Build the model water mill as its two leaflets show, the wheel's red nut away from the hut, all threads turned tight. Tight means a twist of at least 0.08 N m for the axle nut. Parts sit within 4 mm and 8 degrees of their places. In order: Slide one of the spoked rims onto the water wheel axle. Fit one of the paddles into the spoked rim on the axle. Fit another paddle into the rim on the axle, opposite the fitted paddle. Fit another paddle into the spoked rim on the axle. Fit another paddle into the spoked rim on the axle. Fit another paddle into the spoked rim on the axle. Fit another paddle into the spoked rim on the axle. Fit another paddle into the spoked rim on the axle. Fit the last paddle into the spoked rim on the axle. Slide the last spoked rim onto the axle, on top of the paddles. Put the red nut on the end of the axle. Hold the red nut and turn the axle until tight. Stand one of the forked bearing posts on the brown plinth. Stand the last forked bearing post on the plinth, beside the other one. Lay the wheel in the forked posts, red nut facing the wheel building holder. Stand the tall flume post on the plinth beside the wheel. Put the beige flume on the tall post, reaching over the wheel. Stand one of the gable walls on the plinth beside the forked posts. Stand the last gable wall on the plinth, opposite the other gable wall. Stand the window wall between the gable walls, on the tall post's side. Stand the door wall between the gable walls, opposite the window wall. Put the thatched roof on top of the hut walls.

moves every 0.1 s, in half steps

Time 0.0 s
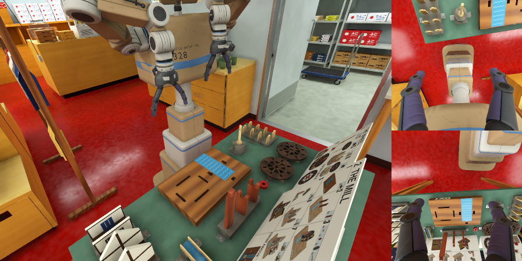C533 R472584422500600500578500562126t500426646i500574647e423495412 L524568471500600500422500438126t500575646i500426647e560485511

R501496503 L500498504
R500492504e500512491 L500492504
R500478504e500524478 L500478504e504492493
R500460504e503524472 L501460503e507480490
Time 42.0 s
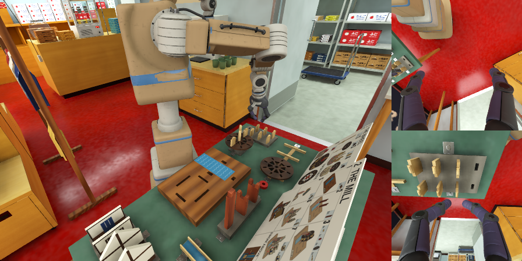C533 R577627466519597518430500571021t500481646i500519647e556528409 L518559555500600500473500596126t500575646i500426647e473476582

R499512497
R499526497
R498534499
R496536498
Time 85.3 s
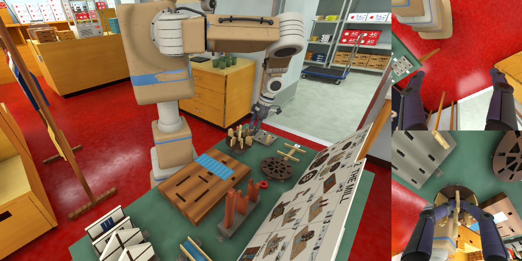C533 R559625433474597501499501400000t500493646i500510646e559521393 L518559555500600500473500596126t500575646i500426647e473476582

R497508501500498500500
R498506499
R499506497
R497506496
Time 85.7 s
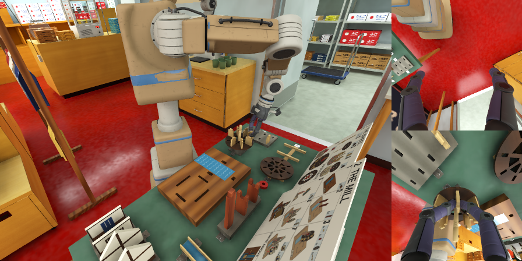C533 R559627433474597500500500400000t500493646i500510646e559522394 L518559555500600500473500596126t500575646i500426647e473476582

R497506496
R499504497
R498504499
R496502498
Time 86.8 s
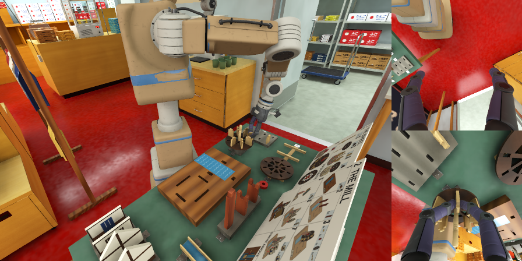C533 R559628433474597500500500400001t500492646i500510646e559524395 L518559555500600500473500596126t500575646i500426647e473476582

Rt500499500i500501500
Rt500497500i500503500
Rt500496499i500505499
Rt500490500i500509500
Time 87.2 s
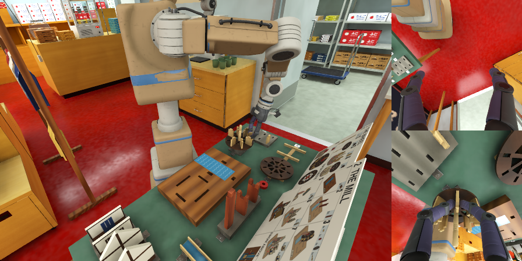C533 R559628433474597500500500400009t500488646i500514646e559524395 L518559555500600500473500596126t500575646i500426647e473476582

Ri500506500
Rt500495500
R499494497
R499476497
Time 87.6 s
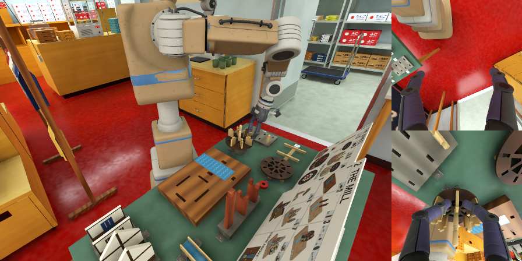C533 R559627433474597500500500400021t500481646i500519646e559523395 L518559555500600500473500596126t500575646i500426647e473476582

R499456497
R503450499498506499500
R510452503496516500500
R521460507490540497500
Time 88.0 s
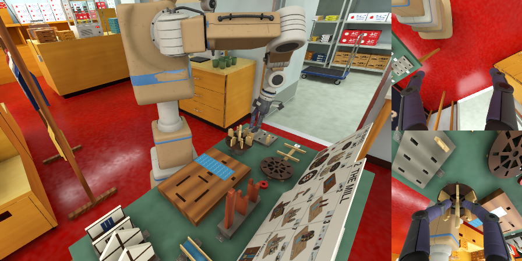C533 R561618433475597501491498400021t500481646i500519646e559518393 L518559555500600500473500596126t500575646i500426647e473476582

R531472510485562494500
R533482511481580492500
R533490511481590492500
R531496510481596490500
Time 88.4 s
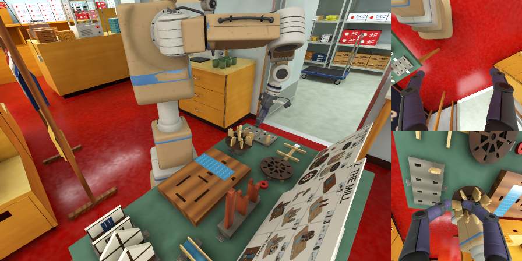C533 R568615436480598501437488423021t500481646i500519646e559518394 L518559555500600500473500596126t500575646i500426647e473476582

R529502509481594490500
R529504509483596489500
R528506508486596488500
R526510507488596489500
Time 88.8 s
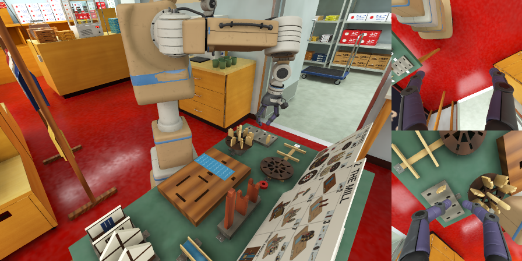C533 R575617438488599500402488484021t500481646i500519646e559522396 L518559555500600500473500596126t500575646i500426647e473476582

R526514507489596490500
R525516509490596488500
R525520509493596487500
R521522507496586486500
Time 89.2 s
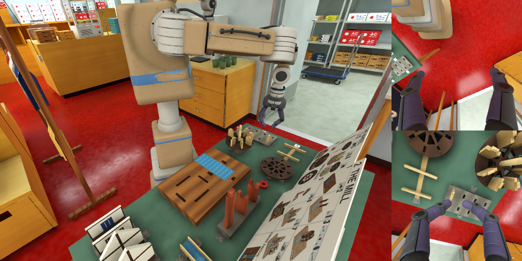C533 R581621440496600499413497550021t500481646i500519646e558528399 L518559555500600500473500596126t500575646i500426647e473476582

R519524503498568490500
R511526501499542493500
R503526499500518496500
R501516498
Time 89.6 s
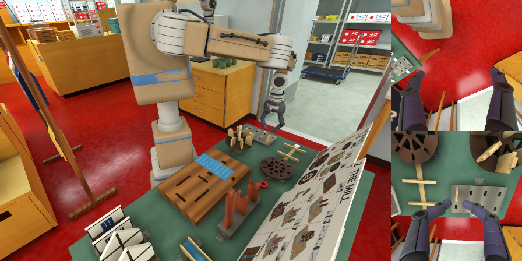C533 R583627441500600499429500571021t500481646i500519646e557533401 L518559555500600500473500596126t500575646i500426647e473476582

R499506497
hold
hold
R496498498
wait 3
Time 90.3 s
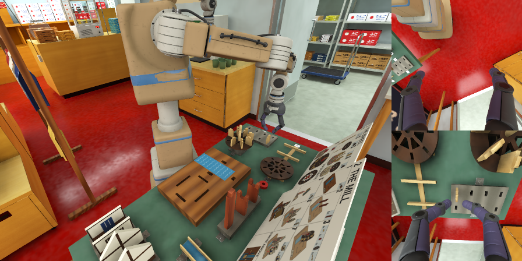C533 R583627441500600499429501571021t500481646i500519646e557534401 L518559555500600500473500596126t500575646i500426647e473476582

R497512496502502501500
R497526496
R496534498
R498532499
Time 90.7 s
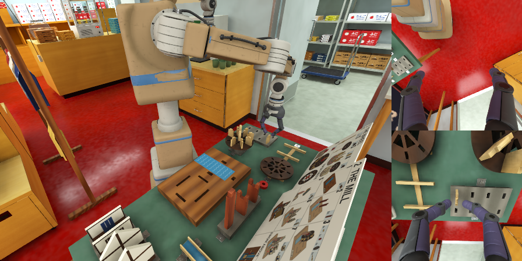C533 R583632440499600500430500571021t500481646i500519646e556536403 L518559555500600500473500596126t500575646i500426647e473476582

R496532498501500498500
R497528496t500504500i500496500
R497516496
Rt500504500
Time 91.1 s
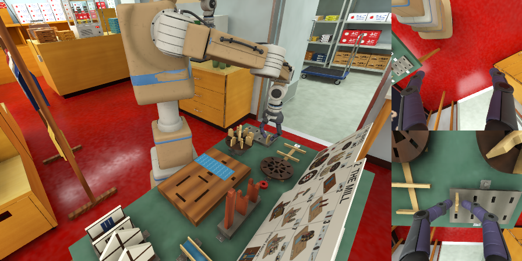C533 R583638440500600500430500571015t500484646i500516646e554540405 L518559555500600500473500596126t500575646i500426647e473476582

Rt500504500i500496500
Rt500504500i500496500
Rt500504500i500496500
Rt500504500i500496500
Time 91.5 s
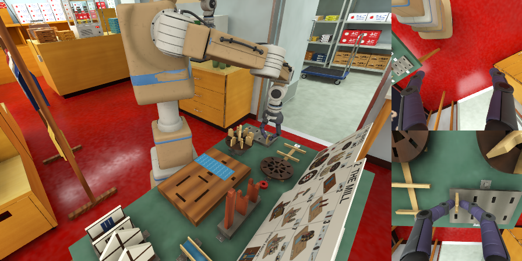C533 R583638440500600500430500571006t500489646i500512646e554540405 L518559555500600500473500596126t500575646i500426647e473476582

Rt500504500i500496500
Rt500500501i500501500
Rt500504498i500493497
Rt500509495i500485493
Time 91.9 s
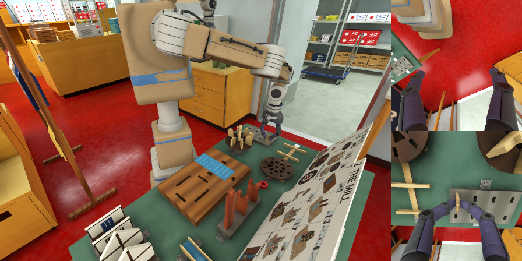C533 R583638441500600500430500571004t500491646i500511646e554540405 L518559555500600500473500596126t500575646i500426647e473476582

Rt500513493i500480490
hold
hold
R496496498t500512494
R496484498
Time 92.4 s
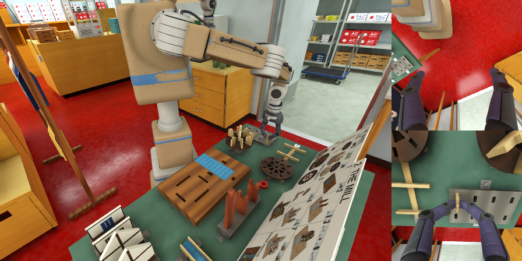C533 R583638441500600500430500571000t500492645i500509645e554540405 L518559555500600500473500596126t500575646i500426647e473476582

R496470498
R495458497
R486448497500502500500e512466481
R468432501500506500500
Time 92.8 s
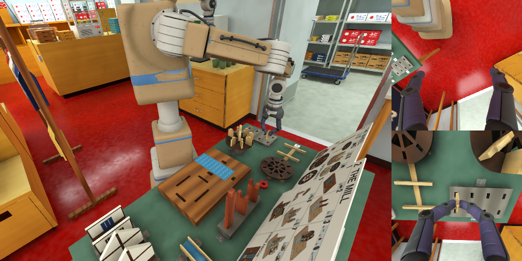C533 R582630441501600500430500572000t500492645i500509645e556535401 L518559555500600500473500596126t500575646i500426647e473476582

R448416504500512500500e513452466
R430410508502520501500e514436473
R413412511501530503500e512422490
R398426509498542504500e505420507
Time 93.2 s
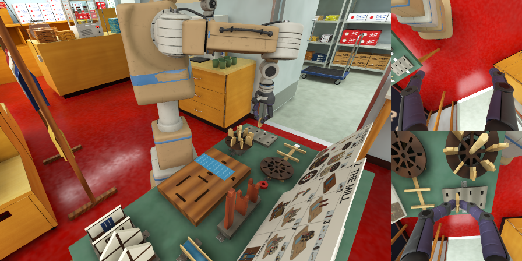C533 R569613443502600501441500580000t500492645i500509645e559523394 L518559555500600500473500596126t500575646i500426647e473476582

R385444507498552504500e499424520 Le505498498
R382470497498560504500e498450521
R383496481498564504500e499494515
R399522465500558504500e504528502
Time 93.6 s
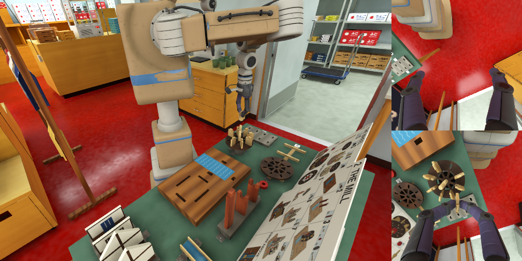C533 R546606443501600500477500597000t500492645i500509645e559513398 L518559555500600500473500596126t500575646i500426647e473476582

R421546449501546503500
R450562449501528503500
R471568460499514502500
R489556478
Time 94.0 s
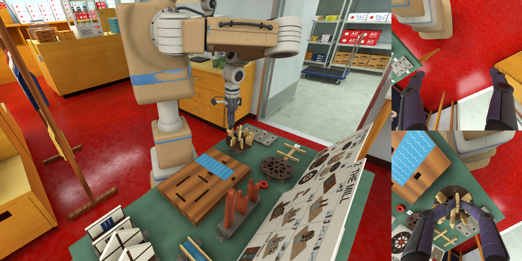C533 R534618434500600500501500600000t500492645i500509645e559524395 L518559554500600500473500596126t500575646i500426647e473476582

R496538491
R497518496
R498504499
R498500499
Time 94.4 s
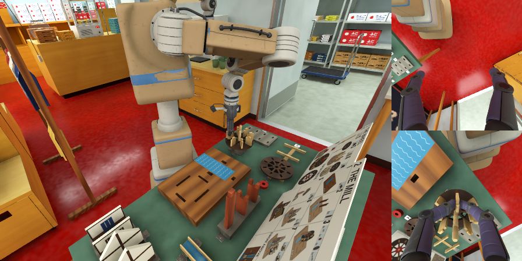C533 R534624433500600499501501600000t500492645i500509645e558528394 L518559555500600500473500596126t500575646i500426647e473476582

hold
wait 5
R496500498
R496502498
R496504498
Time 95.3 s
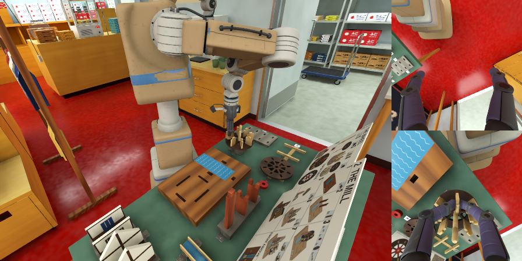C533 R534625433500600500501500600000t500492645i500509645e558529394 L518559555500600500473500596126t500575646i500426647e473476582

R496506498
R496506498
R499506497
R499506497
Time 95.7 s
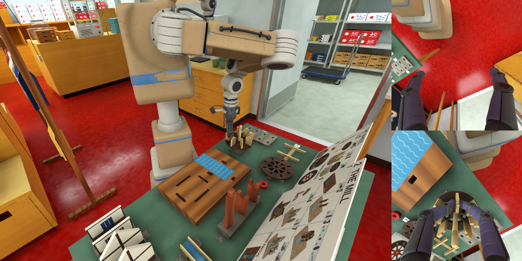C533 R534626433500600500501500600000t500492645i500509645e558530394 L518559555500600500473500596126t500575646i500426647e473476582

R499506497
R498504499
R498502499
hold
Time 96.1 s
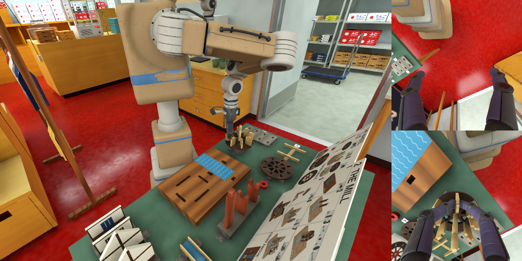C533 R534628433500600500501500600000t500492645i500509645e558531394 L518559555500600500473500596126t500575646i500426647e473476582

R497500496
hold
hold
hold
Rt500506497i500490496
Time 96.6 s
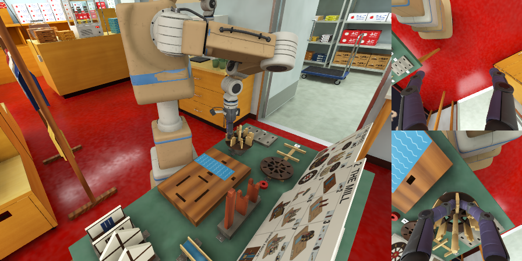C533 R534628433500600500501500600000t500492645i500509645e558532394 L518559555500600500473500596126t500575646i500426647e473476582

Rt500499500i500499500
Rt500498500i500502500
Rt500497500i500504500
Rt500492500i500508500
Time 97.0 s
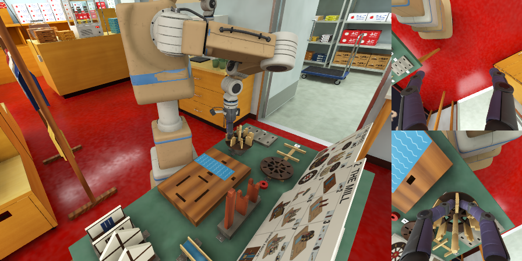C533 R534628433500600500501500600006t500489645i500512646e558532394 L518559555500600500473500596126t500575646i500426647e473476582

Rt500492500i500508500
Ri500505501
hold
R498486499
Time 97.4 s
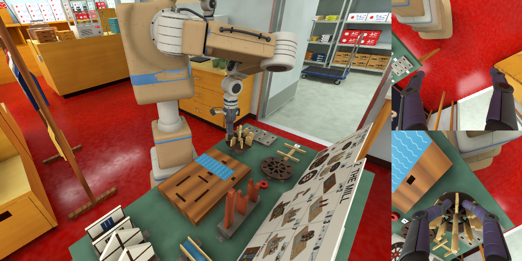C533 R534628433500600500501500600021t500482645i500519647e558532394 L518559555500600500473500596126t500575646i500426647e473476582

R499464497t500499501
R503450495500502500500t500487501i500512500
R508448493t500475500i500524500e507454490
R529454479t500467500i500534500
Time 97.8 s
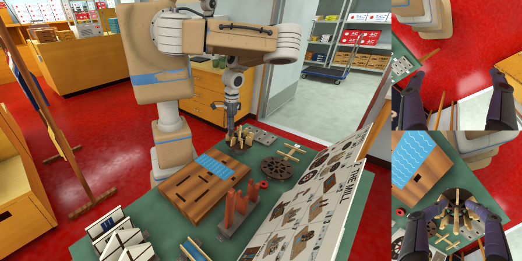C533 R535620433500600500502500600044t500468647i500529647e559525393 L518559555500600500473500596126t500575646i500426647e473476582

R557458460500502500500t500464499i500537499
R582468444t500467498i500538496
R595482430t500473495i500531494
R599500423499500502500t500484495
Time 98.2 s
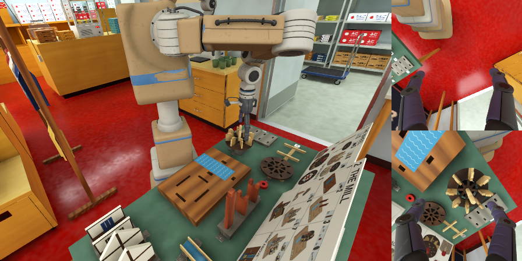C533 R550613422500600500502500600126t500425645i500575645e558518377 L518559555500600500473500596126t500575646i500426647e473476582

R597514420t500493497
R589528420500498500500t500496498
R585540420501498498500t500497498e487514461
R572552427t500499499e490520477
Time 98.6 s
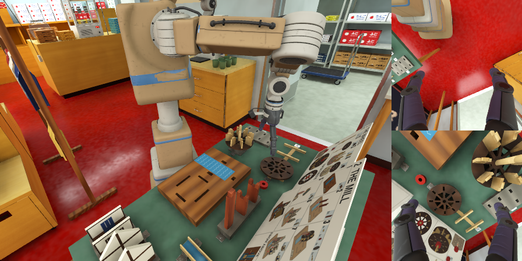C533 R569619406498600500502500600126t500416641i500583642e554519364 L518559554500600500473500596126t500575646i500426647e473476582

R557560439e495528493
R538558459
R517548480
R502530496500500496500
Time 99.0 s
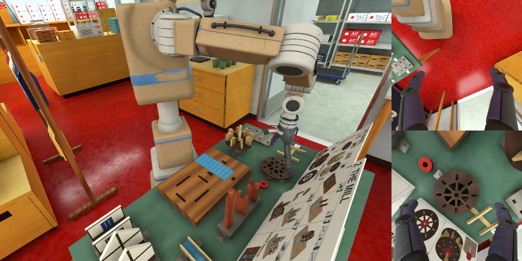C533 R578631396499600501502500600126t500416640i500583642e553525363 L519559554500600500473500596126t500575646i500426647e473476582

R497514501
R497502501
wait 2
R497498501
hold
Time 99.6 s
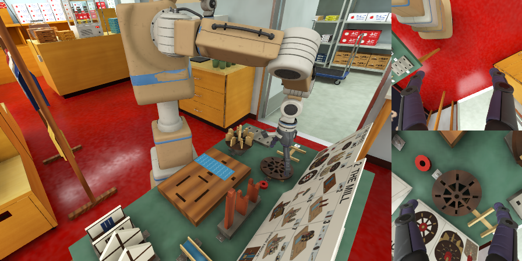C533 R578633396500600500502500600126t500416640i500583642e553526364 L519559554500600500473500596126t500575646i500426647e473476582

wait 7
R497498501
hold
R499496502
hold
hold
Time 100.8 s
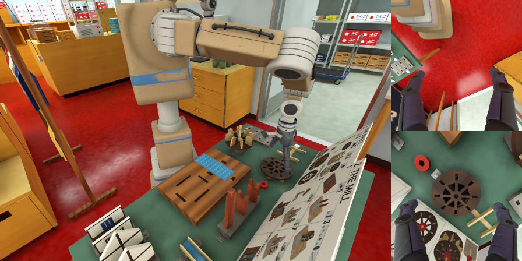C533 R578633397500600500502500600126t500416640i500583642e553526364 L518559554500600500473500596126t500575646i500426647e473476582

R498512499
R498526499
R500532500
R500534500
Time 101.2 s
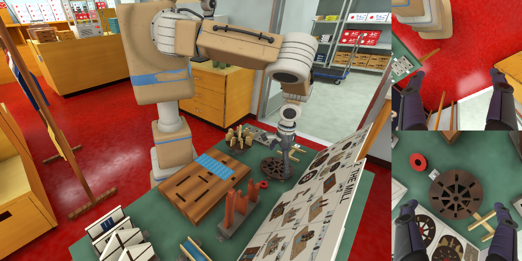C533 R579638397500600500502500600126t500416640i500583642e554530366 L518559554500600500473500596126t500575646i500426647e473476582

R498534499
R498528499500500500500t500505503i500492504
R496514498
Rt500505503i500493504
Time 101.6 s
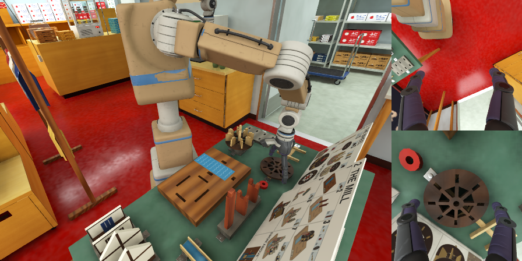C533 R579644397499600500502500600126t500420643i500578645e553534368 L519559554500600500473500596126t500575646i500426647e473476582

Rt500503502i500494502
R498498499i500495501
Rt500503502i500495501
Rt500505502i500495500
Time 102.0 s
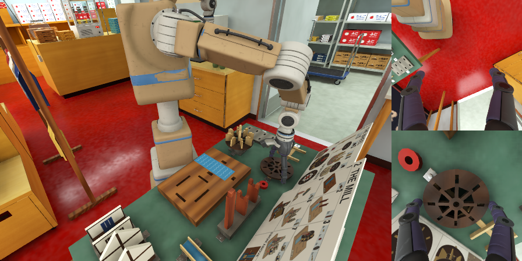C533 R579644397500600500502500600126t500423645i500571647e553534368 L518559554500600500473500596126t500575646i500426647e473476582

Rt500506501i500495500
Rt500503501i500499500
Rt500504502i500493503
Rt500508504i500484505
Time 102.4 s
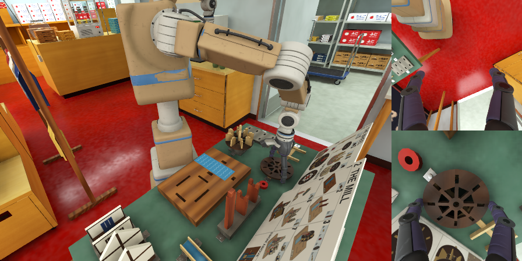C533 R579644397500600500502500600126t500426646i500570647e553534368 L518559554500600500473500596126t500575646i500426647e473476582

Rt500511504i500479505
Rt500512504
hold
R498496499
R498484499
R497468501
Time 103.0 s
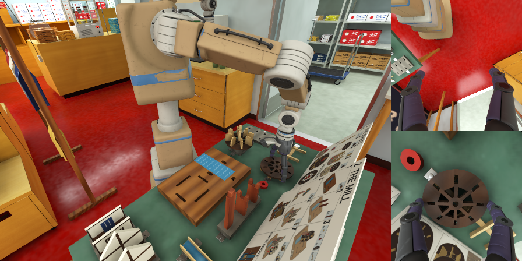C533 R579642397500600500502500600125t500426647i500568648e553533368 L519559554500600500473500596126t500575646i500426647e473476582

R495450506
R493434514500498500500
R487416534500488500500e507446499
R478404550500478500500e513442514
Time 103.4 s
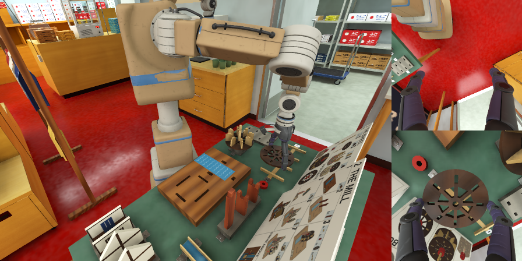C533 R577628401501600501496499600125t500426647i500568648e554525365 L518559554500600500473500596126t500575646i500426647e473476582

R472400566499466502500e513442527
R468404574499454502500e514442541 Le505500498
R465412583499438502500e516442556
R460426585499428502500e513450570
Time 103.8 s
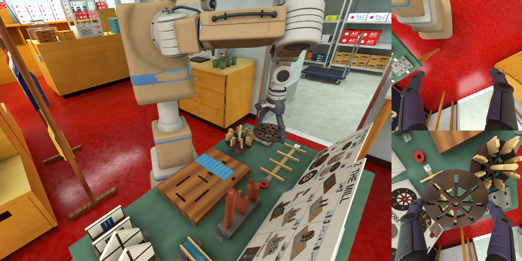C533 R571609417500600500460500592125t500426647i500568648e557513371 L518559554500600500473500596126t500575646i500426647e473476582

R460450581499430502500
R465480567499442502500
R478504542500464500500
R488518519
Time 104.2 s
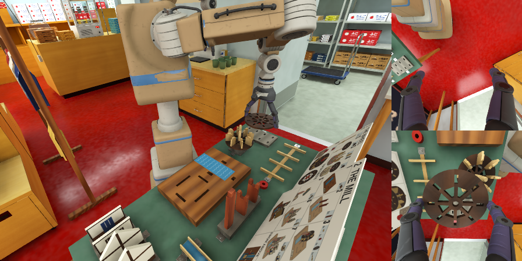C533 R565606430500600500431500572125t500426647i500568648e558509383 L518559555500600500473500596126t500575646i500426647e473476582

R495514502
R497506496
hold
R498498499
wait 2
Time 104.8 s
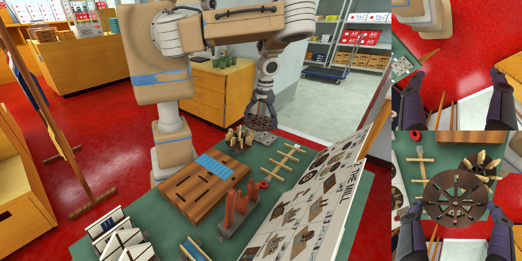C533 R565608430500600500431500573125t500426647i500568648e559510384 L518559555500600500473500596126t500575646i500426647e473476582

R498498499
hold
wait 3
R479498500
R461498505
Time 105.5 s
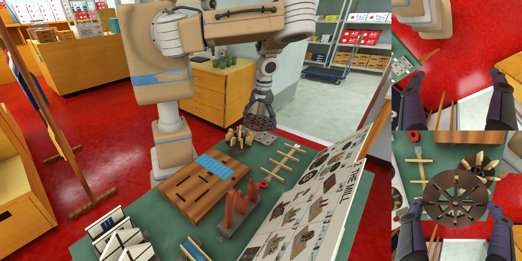C533 R563608430500600500431500573125t500426647i500568648e559510384 L519559555500600500473500596126t500575646i500426647e473476582

R446498508
R441498509
R442500508
R444504507
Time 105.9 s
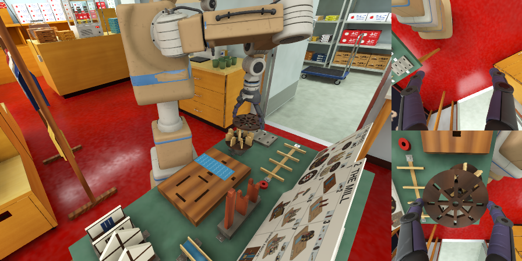C533 R551609432500600500431500573125t500426647i500568648e559511387 L518559555500600500473500596126t500575646i500426647e473476582

R454510505
R466512505
R483512502
R494508499
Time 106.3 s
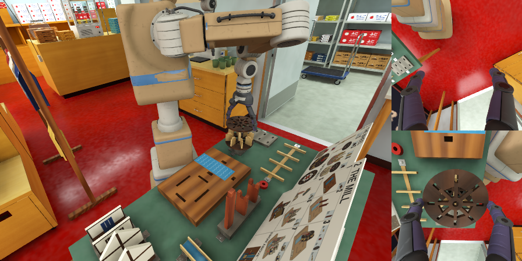C533 R546612434500600500431500573125t500426647i500568648e559514390 L518559555500600500473500596126t500575646i500426647e473476582

R499506497
R499506497
R496506498
R496508498
